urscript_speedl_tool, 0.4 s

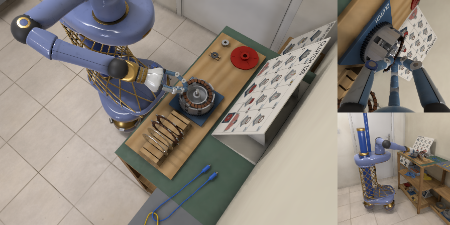R 9 921 521, 92 37 -13, 36 -93 -8, 2, tips 0 -8 147, 7 7 147, -7 7 147. Base. Camera 1838, -4 91 41, 100 5 0

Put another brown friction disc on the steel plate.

speedl(in_tool([-0.002, 0.005, -0.006, 0.58, 0.01, 0.06]), a=5)
rq_move(242)
set_thumb([0.000, -0.022, 0.007])
set_index([0.012, 0.007, 0.002])
set_middle([-0.011, 0.006, 0.001])
set_base([0.000, 0.000, 0.000])
